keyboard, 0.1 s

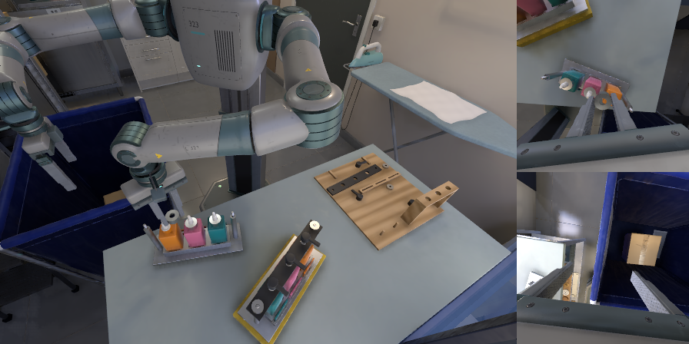R -598 560 504, 0 100 0, -46 0 89, 128. L -230 556 340, 0 100 1, -77 1 -64, 36. Base. Camera 789, 1 74 67, 100 -1 0

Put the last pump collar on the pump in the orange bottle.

L> a2 x6
